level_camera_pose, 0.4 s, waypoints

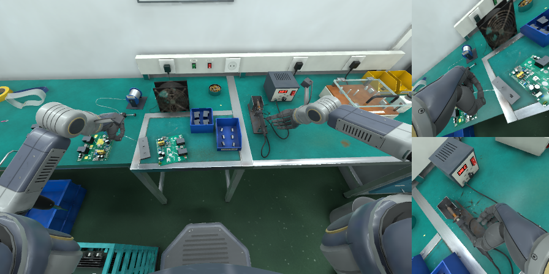R 292 528 477, -67 66 35, 74 52 44, 40, tips 15 19 124, 21 74 126, 4 75 126, -12 75 121, -28 77 109. L -313 487 353, 5 100 -3, 10 -4 -99, 0, tips 18 -40 107, 19 -50 108, 7 -45 64, -10 -42 57, -22 -41 52. Base. Head -2 54. Camera 606, 0 81 58, 100 0 0
R573632369433566535574552544040t500500500i500500500m500500500r500500500l500500500 L422622338505600497510496401000t500500500i500500500m500500500r500500500l500500500 B500500500 E500500

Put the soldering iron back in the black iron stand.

R575630368433566534573552544041m499500500l500499500 Lt501495498i501504497r500501501
